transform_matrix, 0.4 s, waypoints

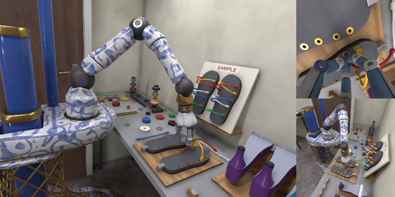R 444 -317 67, 15 -13 -98, 57 -80 19, 0, tips 0 -2 145, 8 4 148, -7 5 147. Base. Camera -55 -769 451, 50 82 -29, 86 -49 9
matrix: 0.810 0.567 0.147 0.444 0.584 -0.800 -0.133 -0.317 0.042 0.194 -0.980 0.067; gripper: 0.000; thumb: 0.000 -0.002 0.145; index: 0.008 0.004 0.148; middle: -0.007 0.005 0.147
base: 0.000 0.000 0.000

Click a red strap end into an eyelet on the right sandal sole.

matrix: 0.878 0.452 0.158 0.448 0.472 -0.872 -0.132 -0.319 0.078 0.190 -0.979 0.101; gripper: 0.022; thumb: 0.000 -0.018 0.147; index: 0.016 0.010 0.147; middle: -0.016 0.009 0.147
